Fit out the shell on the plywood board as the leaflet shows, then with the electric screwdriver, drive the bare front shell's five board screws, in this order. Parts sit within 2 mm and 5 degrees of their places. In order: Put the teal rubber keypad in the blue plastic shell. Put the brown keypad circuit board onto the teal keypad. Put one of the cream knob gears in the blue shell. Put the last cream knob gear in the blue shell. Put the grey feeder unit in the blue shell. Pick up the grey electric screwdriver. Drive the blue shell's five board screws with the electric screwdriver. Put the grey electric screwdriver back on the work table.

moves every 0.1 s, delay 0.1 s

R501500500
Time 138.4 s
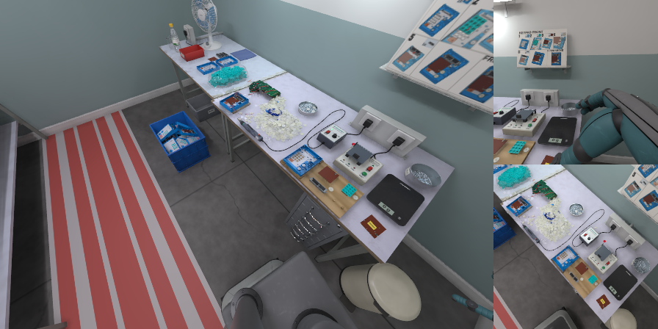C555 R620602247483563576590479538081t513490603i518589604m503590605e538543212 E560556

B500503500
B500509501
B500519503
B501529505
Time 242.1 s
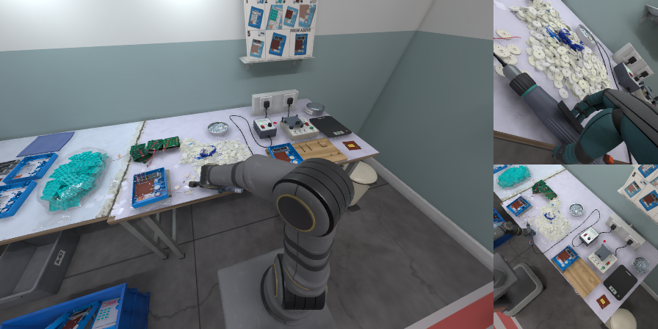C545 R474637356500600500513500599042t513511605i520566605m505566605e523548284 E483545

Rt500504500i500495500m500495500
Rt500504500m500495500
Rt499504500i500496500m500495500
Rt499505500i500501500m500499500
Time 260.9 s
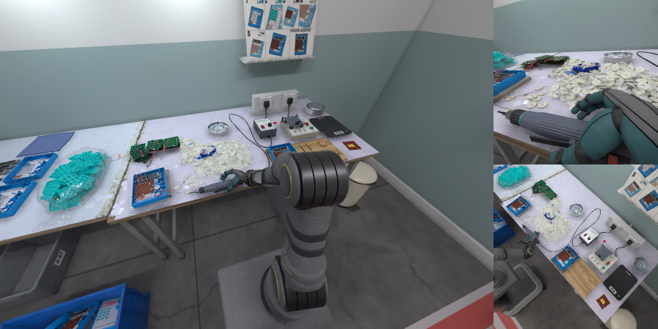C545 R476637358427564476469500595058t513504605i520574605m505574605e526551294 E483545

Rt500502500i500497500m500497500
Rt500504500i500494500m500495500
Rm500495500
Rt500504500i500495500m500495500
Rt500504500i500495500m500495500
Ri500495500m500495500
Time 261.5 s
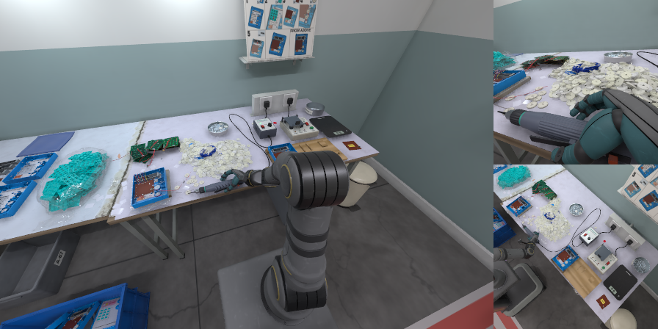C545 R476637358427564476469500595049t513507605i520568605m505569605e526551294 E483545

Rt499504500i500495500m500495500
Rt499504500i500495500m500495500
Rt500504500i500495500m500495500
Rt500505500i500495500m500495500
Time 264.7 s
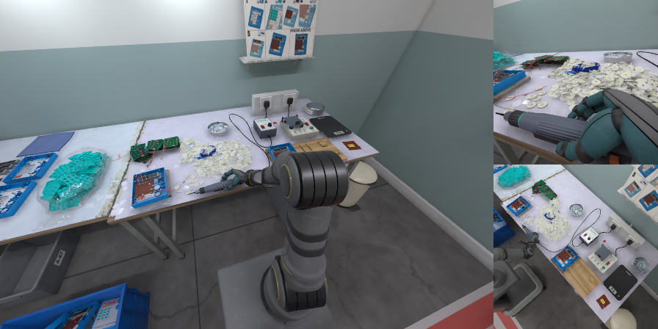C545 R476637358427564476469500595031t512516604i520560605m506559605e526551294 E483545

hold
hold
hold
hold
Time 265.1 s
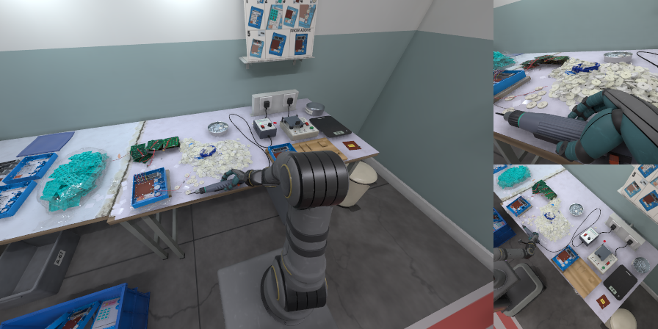C545 R476637358427564476469500595031t512516604i520560605m506559605e526551294 E483545

Rt503521495m499489496
hold
hold
hold
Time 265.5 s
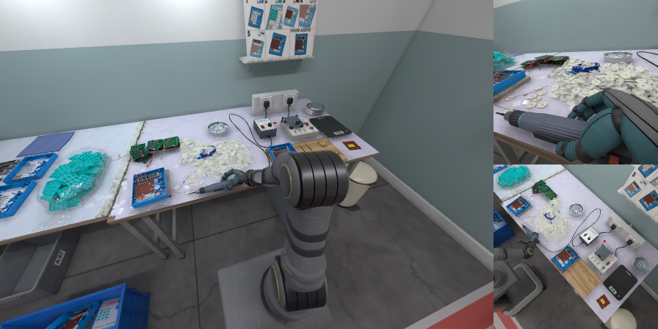C545 R476637358427564476469500595031t512516604i520559605m505559605e526551294 E483545

Rt503523494i499488497
hold
Rt503524494m500488496
Rm500488495
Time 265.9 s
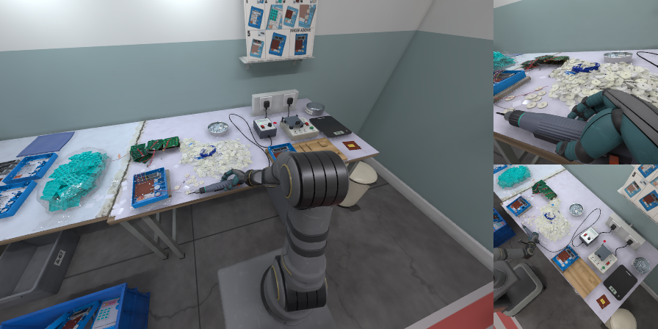C545 R477637358427564476469500595031t512516604i520559605m505559605e526551294 E483545

Rt503525493i498487497
hold
hold
Rt503526492i499486496m500487495
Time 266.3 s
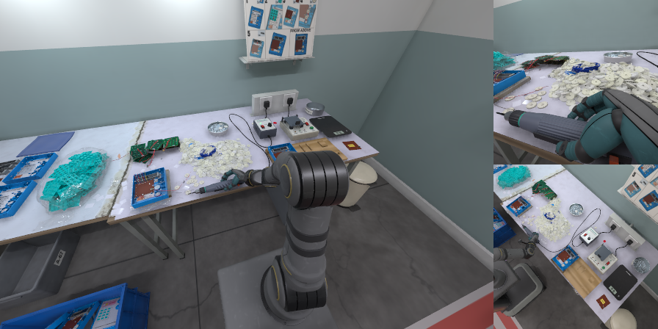C545 R477637358427564476469500595031t512516604i520559605m505559605e526551294 E483545

Rt503527492
hold
Rt503528492i498486496
hold
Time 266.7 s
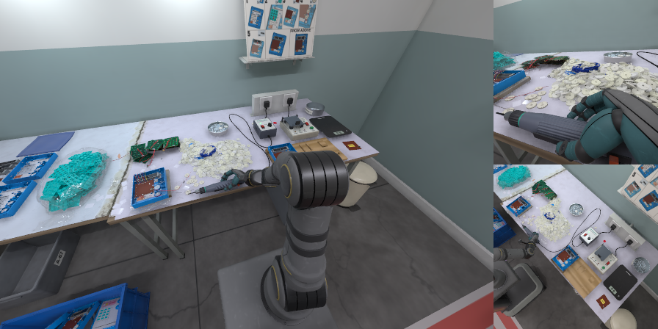C545 R477637359427564476469500595030t512516604i521559605m505559605e526551294 E483545

hold
hold
hold
hold
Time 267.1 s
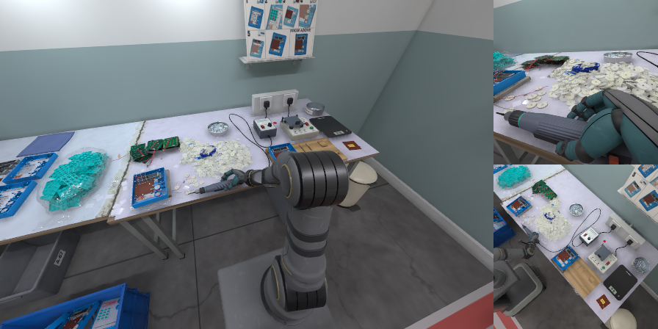C545 R477637358427564476469500595030t512516604i521559605m505559605e526551294 E483545

hold
hold
hold
hold
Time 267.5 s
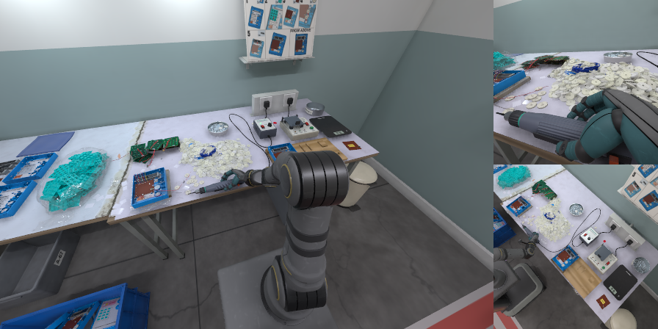C545 R477637358427564476469500595030t512516604i521559605m505559605e526551294 E483545

hold
hold
hold
hold
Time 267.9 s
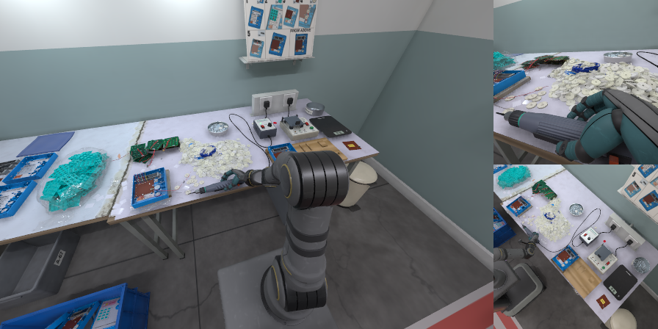C545 R477637358427564476469500595030t512516604i521559605m505559605e526551294 E483545

R500489500
R500478500
R500469500
R501466501
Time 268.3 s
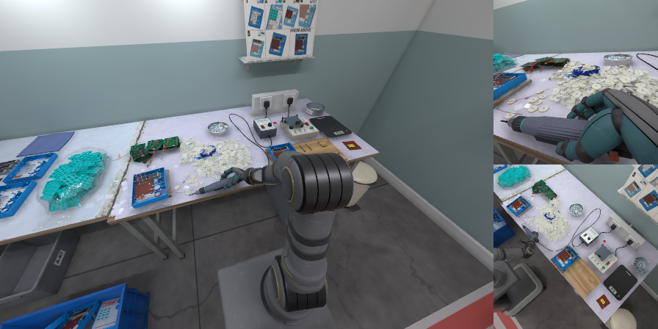C545 R476633358427564476469500595030t512516604i521559605m505559605e527550292 E483545

R501467502503499497500
R501469503506497492500
R499469503510494487500
R499468503513492483500
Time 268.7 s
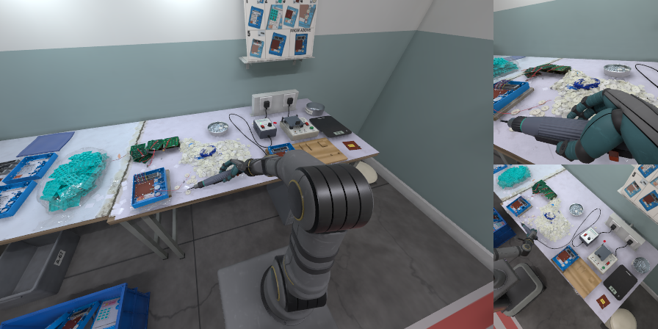C545 R477623359431569478467498595030t512516604i521559605m505559605e528548283 E483545

R498466504515491481500t505528492i497486496
R498466504516491480500
R498466504516491479500
R498466504516491479500
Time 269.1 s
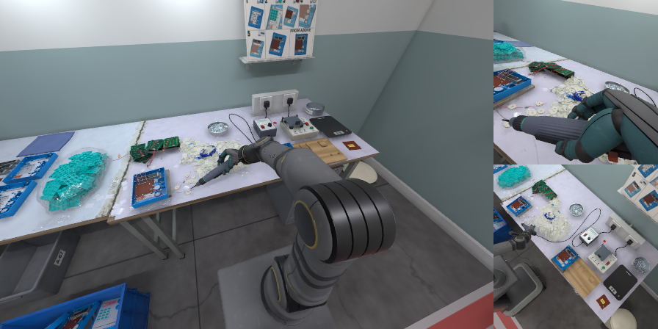C545 R476612360451586485456490589030t513516605i520559605m504559605e528547275 E483545

R498466504516491479500
R498466504515491480500
R498467505515491480500t502527492
R498468505515491480500
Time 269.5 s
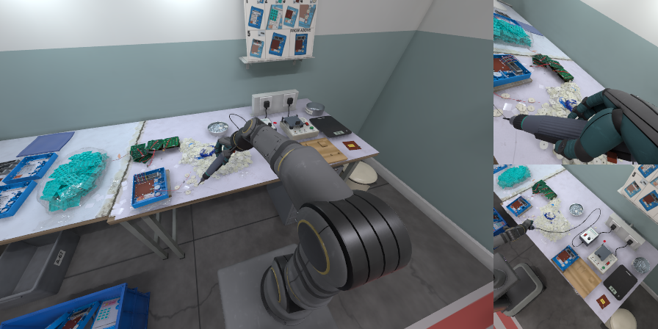C545 R476601362475597499444486582030t514516605i520559605m504559605e528546270 E483545

R498470507516491479500
R498471508516491479500t501527492
R498473511516491479500
R499474513516491480500
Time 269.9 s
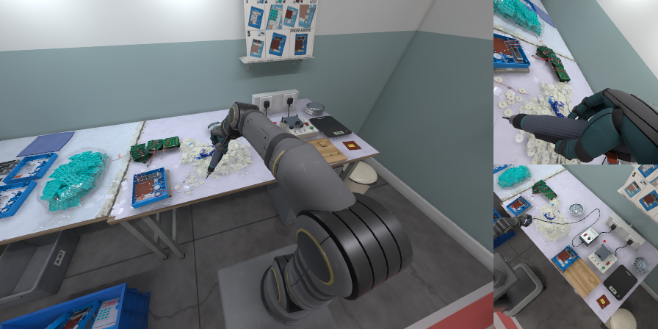C545 R476591365499599516432488572030t514516605i520559605m504559605e528547268 E483545

R499475515516490480500
R499477516515490480500
R499479518515491480500t500527492
R499481518514492481500
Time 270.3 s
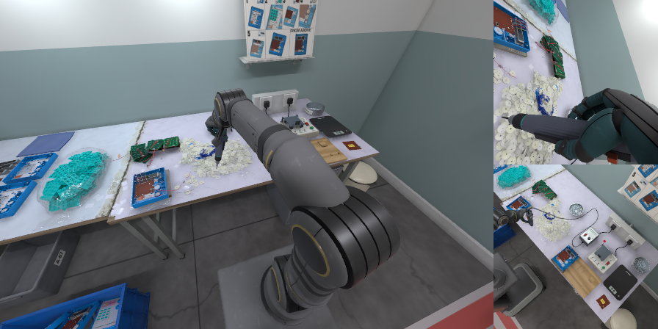C545 R477583371519592535422493562030t514516605i520559605m504559605e527547271 E483545

R500484516512493485500
R500488512509495489500
R500493507506497493500
hold
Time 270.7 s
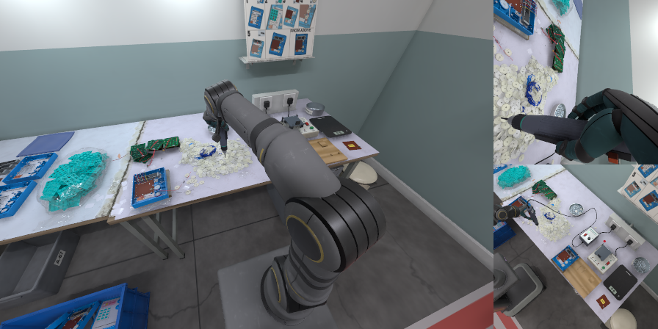C545 R477578376531581549416499555030t513516605i520559605m504559605e525547274 E483545

R500499501
hold
hold
hold
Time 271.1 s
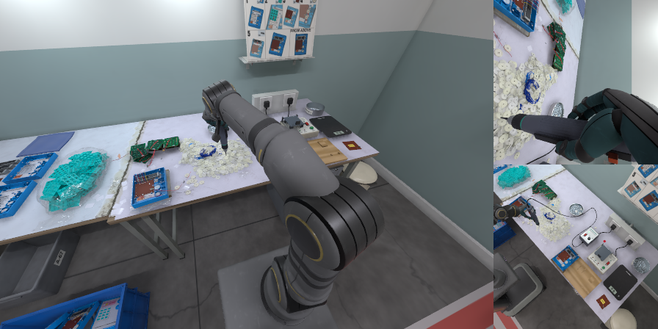C545 R477577377533580551416500554030t513516605i520559605m504559605e525547274 E483545

hold
hold
hold
hold
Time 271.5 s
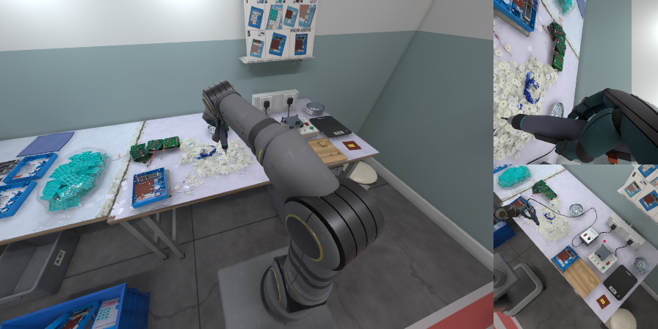C545 R477577377533580551416500554030t513516605i520559605m504559605e525547274 E483545

B506503500
B518509500
B533517500
B545522499
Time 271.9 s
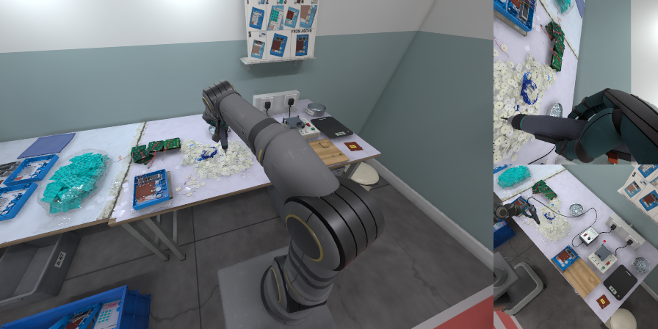C545 R475577376533580551416500555030t513516605i520559605m504559605e523547273 E483545

B551525499
B551525499
Rt500527492 B545523499
B534517500
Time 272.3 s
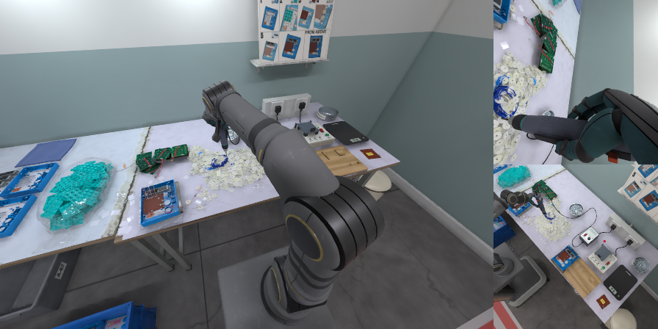C545 R474579379533580550416500555030t513516605i520559605m504559605e524548275 E483545

B519510500
hold
R503497498
hold
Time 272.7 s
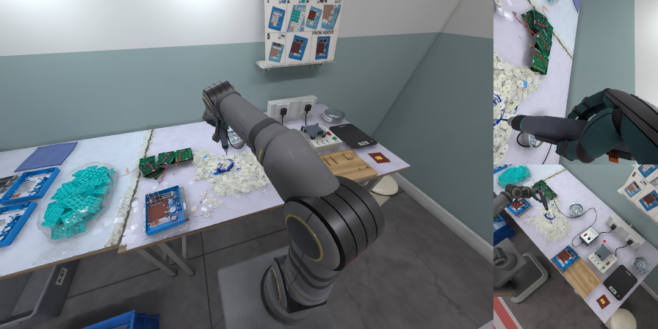C545 R482578379533580550416500555030t512516605i520559605m504559605e530547276 E483545

hold
hold
hold
hold
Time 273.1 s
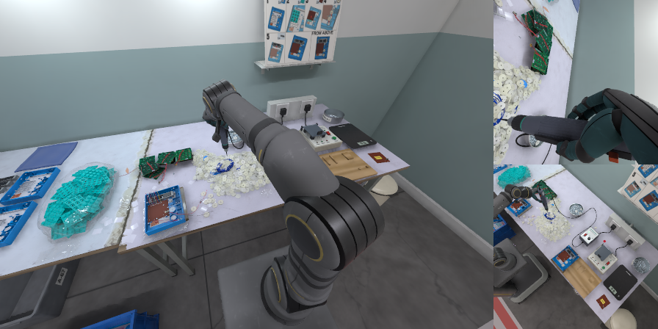C545 R477579378533580550417500555030t512516605i520559605m504559605e524548276 E483545

hold
hold
hold
hold
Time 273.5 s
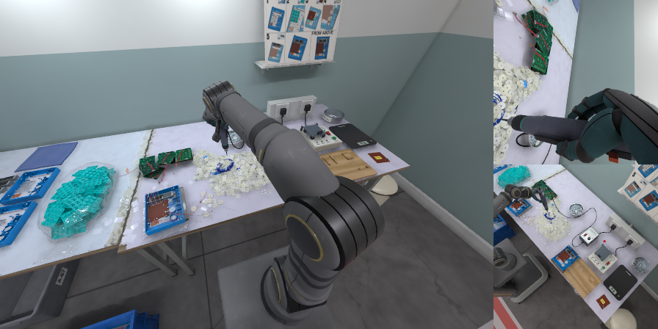C545 R477579379533580550417500555030t512516605i520559605m504559605e524548276 E483545

hold
hold
hold
hold
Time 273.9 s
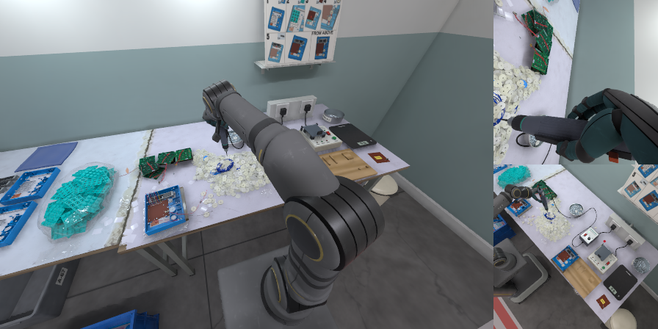C545 R477579378533580550417500555030t512516605i520559605m504559605e524548276 E483545

hold
hold
hold
hold
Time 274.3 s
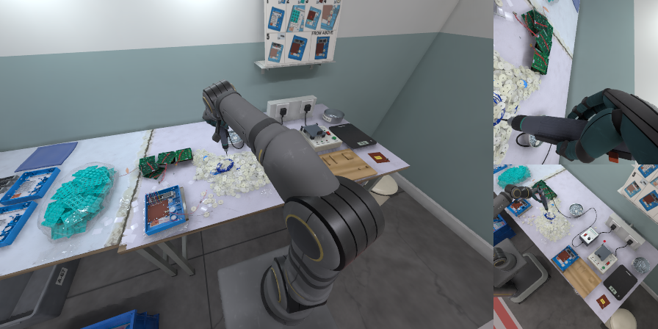C545 R477579379533580550417500555030t512516605i520559605m504559605e524548276 E483545

hold
hold
hold
hold
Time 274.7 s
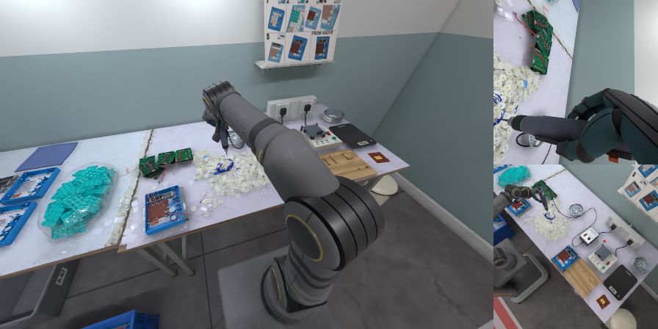C545 R477579379533580550417500555030t512516605i520559605m504559605e524548276 E483545

hold
hold
hold
hold
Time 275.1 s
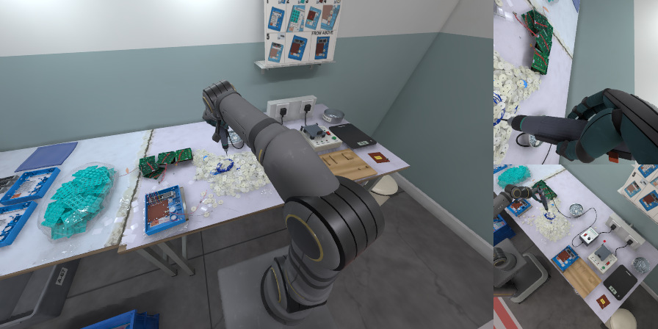C545 R477579379533580550417500555030t512516605i520559605m504559605e524548276 E483545

hold
hold
hold
hold
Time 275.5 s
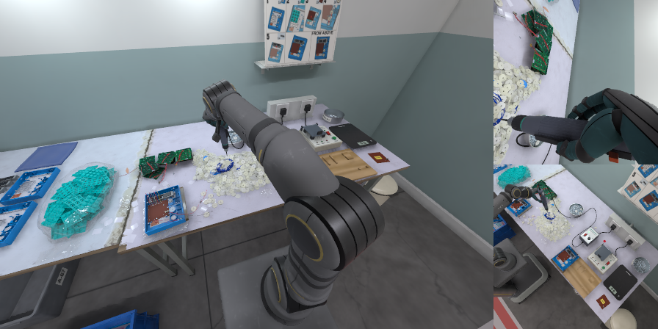C545 R477579378533580550417500555030t512516605i520559605m504559605e524548276 E483545

hold
hold
hold
hold
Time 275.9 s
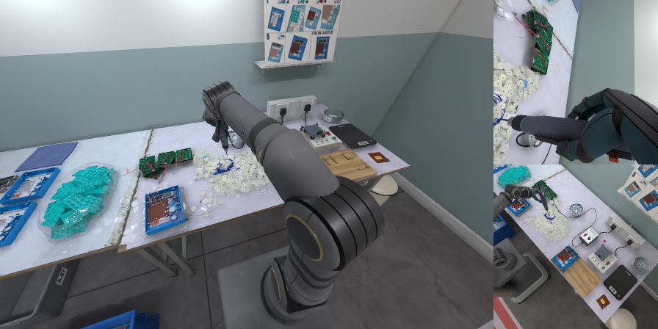C545 R477579379533580550417500555030t512516605i520559605m504559605e524548276 E483545

R501501512501499500500
R501503526502497501500
R502506543503496502500
R502507552505495502500
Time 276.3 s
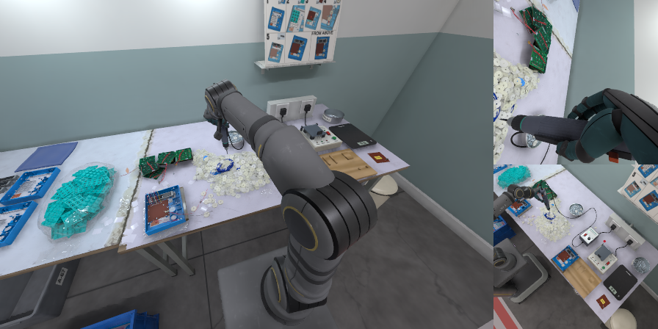C545 R477579384532579552416499554030t512516605i520559605m504559605e524548278 E483545

R502508557505495502500
R502508558506494502500
R502507559505494502500
R502507558506494502500
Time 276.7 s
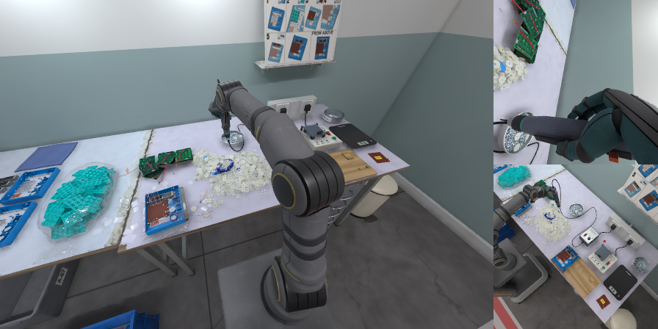C545 R477583403527577558412494548030t512516605i520559605m504559605e522552293 E483545

R503508559506494503500
R503509557506494503500
R502513551505495503500
R502519543504496502500
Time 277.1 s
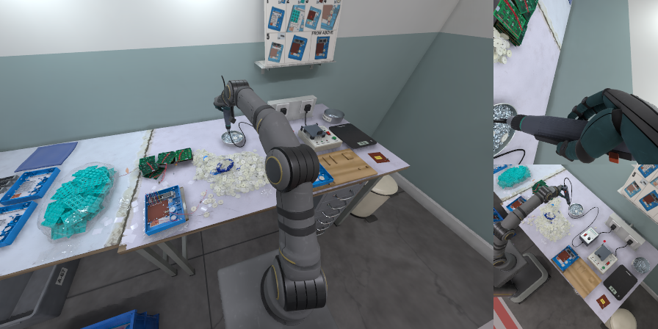C545 R478586423521574564410489541030t512516605i520559605m504559605e522561310 E483545

R501525528503497501500
R501527515
R500523505
R500518501
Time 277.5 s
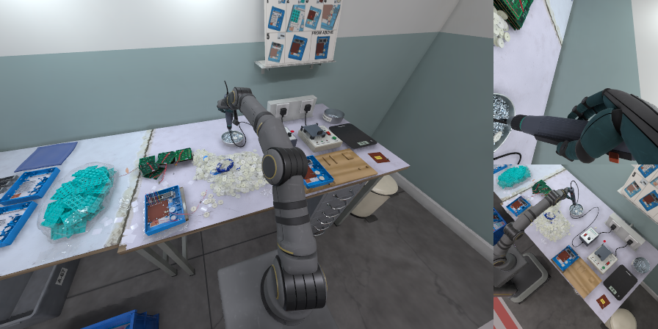C545 R478594433518573566408487538030t511516605i520559605m504559605e521570320 E483545

R501514500
R501512500
R501508499
hold
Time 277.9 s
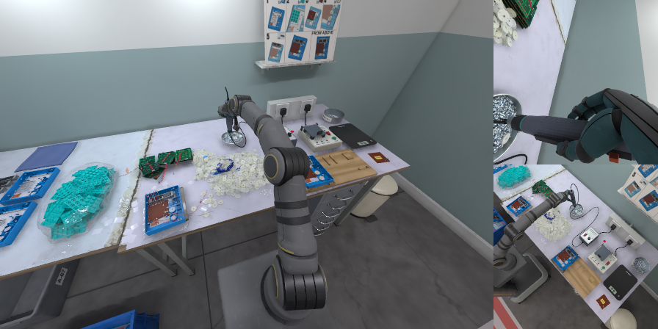C545 R478600433518572567408487538030t511516605i520559605m504559605e522570320 E483545

hold
hold
Rt503527492
hold
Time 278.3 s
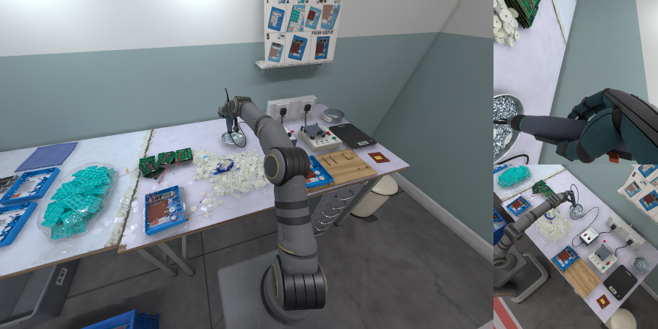C545 R478601433518572567408487538030t511516605i520559605m504559605e522570320 E483545

hold
hold
hold
hold
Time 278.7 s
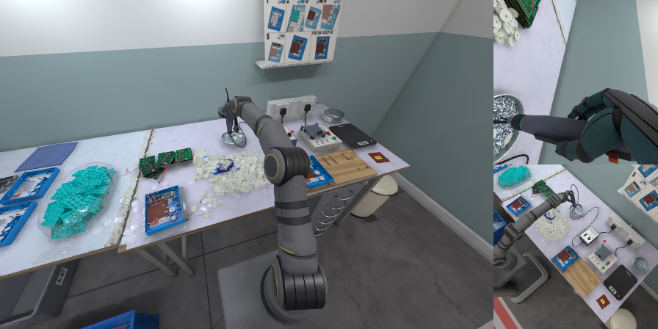C545 R478601433518572567408487538030t512516605i520559605m504559605e522570320 E483545

hold
hold
hold
hold
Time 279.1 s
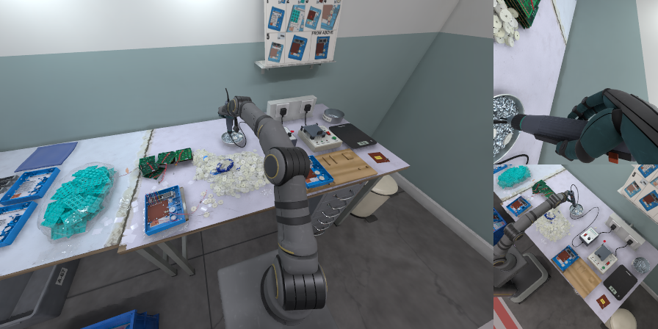C545 R478601433518572567408487538030t512516605i520559605m504559605e522570320 E483545

hold
hold
hold
hold
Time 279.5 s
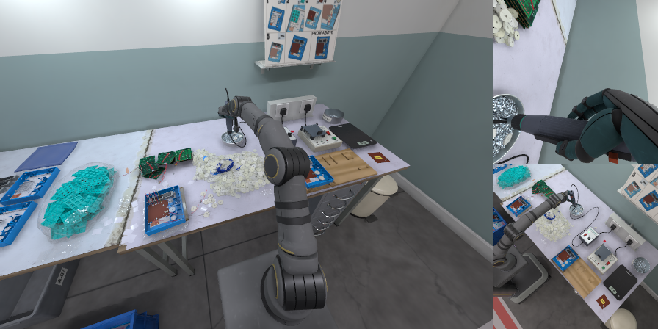C545 R478601433518572567408487538030t512516605i520559605m504559605e522570320 E483545

hold
hold
hold
hold
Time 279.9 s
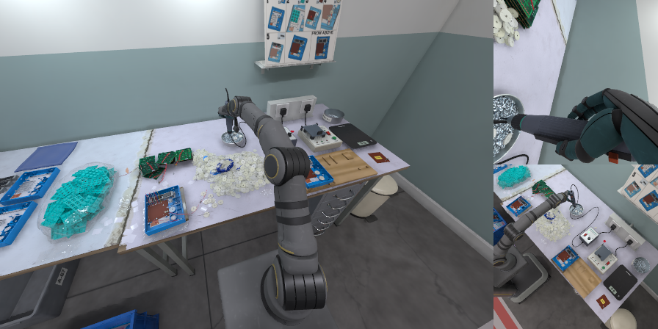C545 R478601433518572567408487538030t512516605i520559605m504559605e522570320 E483545

hold
hold
hold
hold
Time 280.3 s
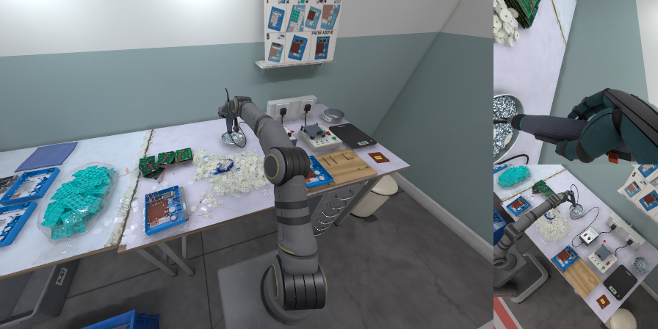C545 R478601433518572567408487538030t512516605i520559605m504559605e522570320 E483545

Rt501527491
hold
hold
hold
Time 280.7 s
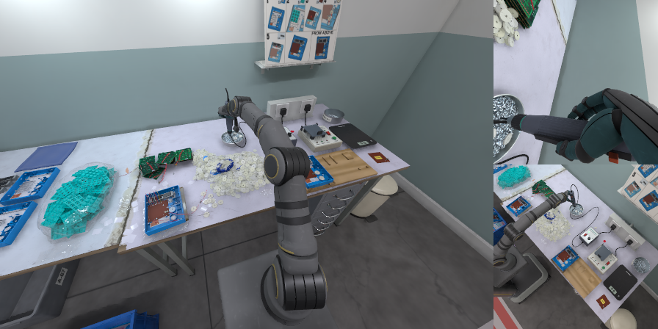C545 R478601433518572567408487538030t512516604i520559605m504559605e522570320 E483545

hold
hold
hold
hold
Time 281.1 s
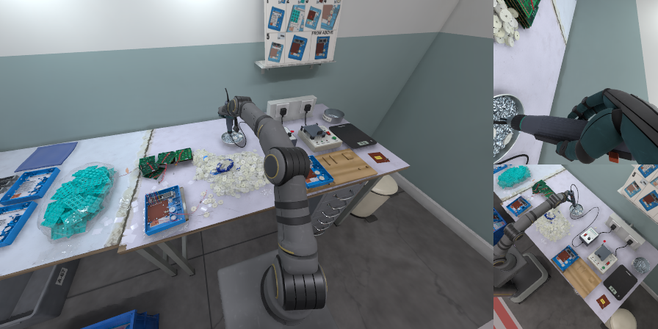C545 R478601433518572567408487538030t512516604i520559605m504559605e522570320 E483545

hold
hold
hold
hold
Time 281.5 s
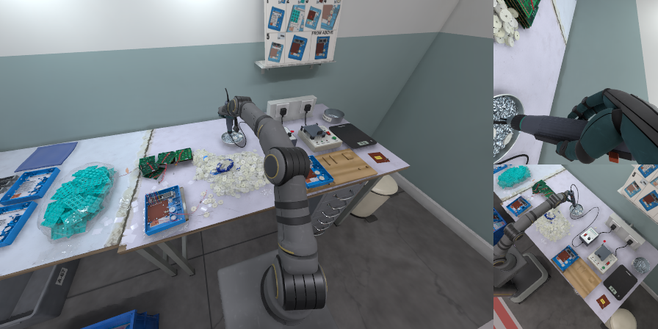C545 R478601433518572567408487538030t512516604i520559605m504559605e522570320 E483545

hold
hold
hold
hold
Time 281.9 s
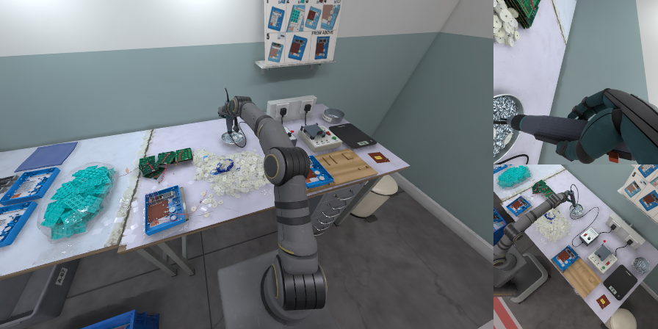C545 R478601433518572567408487538030t512516604i520559605m504559605e522570320 E483545

hold
hold
hold
R500487500
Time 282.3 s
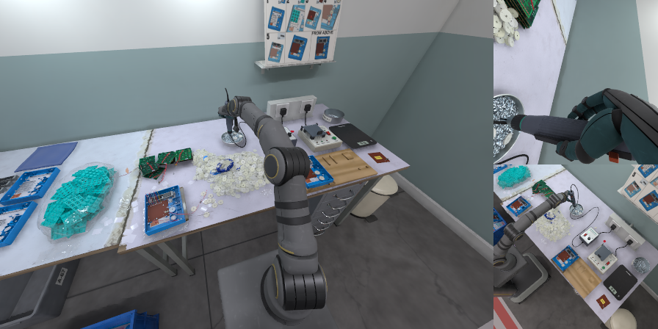C545 R478601433518572567408487538030t512516604i520559605m504559605e522570320 E483545

R500475500
R500464499
R501462499
R505461497
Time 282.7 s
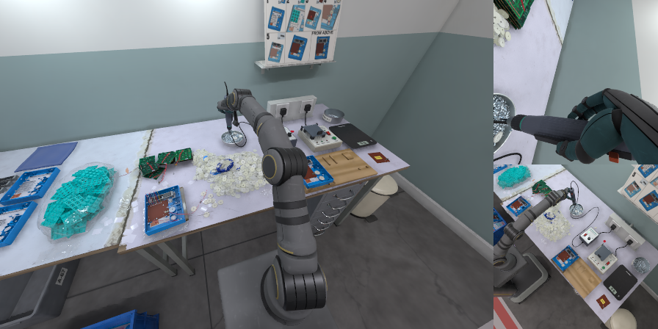C545 R478593433518572567408487538030t512516604i520559605m504559605e521571321 E483545

R511464494
R525472486499500500500
R539481478498500500500
R550490472497500499500
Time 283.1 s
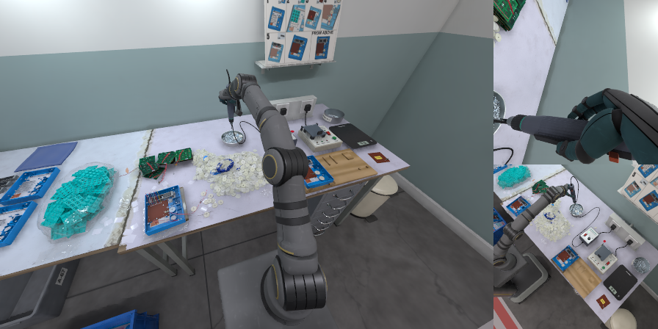C545 R483582430518573566408488538030t512516604i520559605m504559605e521570320 E483545

R556495468496500499500
R557499467496500499500
R558500467495500499500
R558500467495500499500
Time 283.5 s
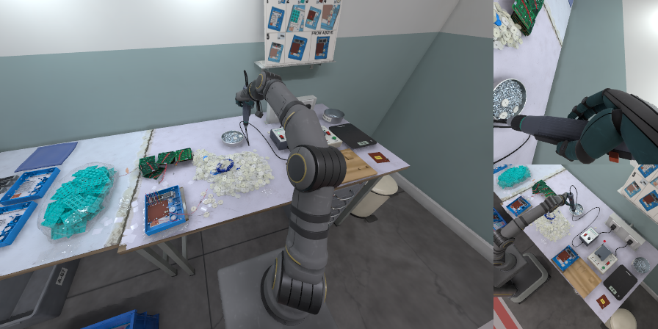C545 R501580419518575563408490539030t512516604i520559605m504559605e532559308 E483545

R558499467495500499500
R558499467496500499500
R558499467496500499500t501527492m501486494
R559499468496500499500
